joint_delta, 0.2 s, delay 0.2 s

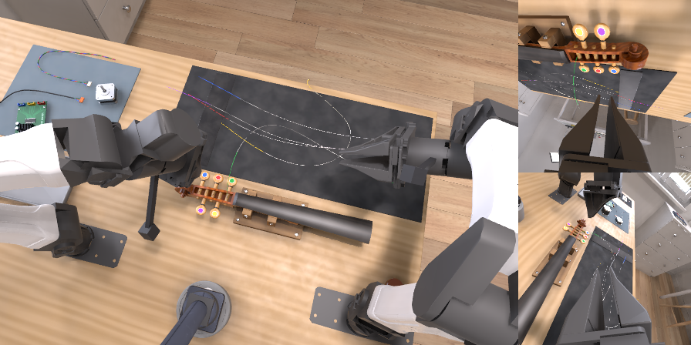R joints -11 2 112 82 26 26, 291 -181 205, 5 90 -42, 72 26 65, 16. L joints 56 -19 125 44 106 39, 231 79 114, 49 -25 -83, 26 96 -14, 14. Camera 45 -99 758, 32 9 -94, 25 -97 0

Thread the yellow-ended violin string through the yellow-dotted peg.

L330631389592362575500
